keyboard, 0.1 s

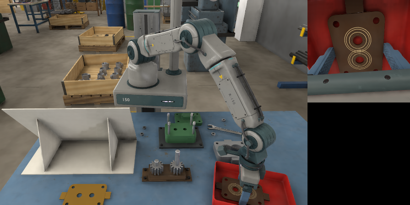R 290 618 473, 0 100 0, 30 0 95, 92. Base. Camera 635, -1 51 86, 100 1 0

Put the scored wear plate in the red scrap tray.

> z15
